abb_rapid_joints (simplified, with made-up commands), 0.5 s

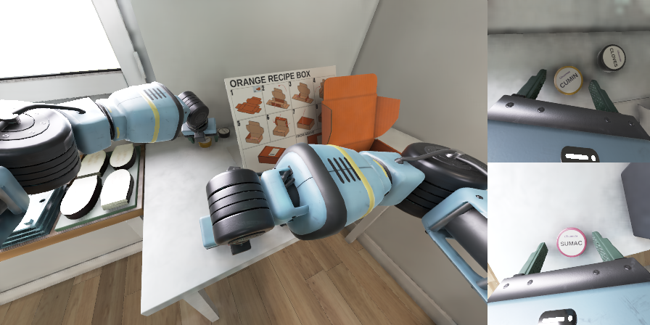R joints 122 12 -86 121 70 -95 89, 414 25 22, 29 9 -95, 30 -95 0, 86. L joints 136 11 -117 51 88 -54 52, 795 157 26, 54 7 -84, 12 -99 0, 82. Torso joints 260. Base. Head 0 41. Camera 242 0 388, 75 0 -66, 0 -100 0
T_ROB_R: MoveAbsJ [121.8,12.4,-85.7,120.6,70.2,-94.9,88.8], v10, fine, tool0;
T_ROB_R: g_MoveTo 86.5;
T_ROB_L: MoveAbsJ [135.6,11.3,-117.4,50.7,87.6,-54.0,52.3], v10, fine, tool0;
T_ROB_L: g_MoveTo 82.4;
Set_torso [259.9];
Set_base [0.0,0.0,0.0];
Set_head [-0.1,41.3];

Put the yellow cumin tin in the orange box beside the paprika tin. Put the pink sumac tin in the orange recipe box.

T_ROB_R: MoveAbsJ [121.4,12.5,-86.1,120.6,69.6,-94.7,88.8], v10, fine, tool0;
T_ROB_R: g_MoveTo 50.5;
T_ROB_L: MoveAbsJ [135.1,11.3,-117.4,50.6,87.2,-53.7,52.5], v10, fine, tool0;
T_ROB_L: g_MoveTo 50.4;
Set_base [0.0,0.1,0.0];
Set_head [-0.2,41.3];
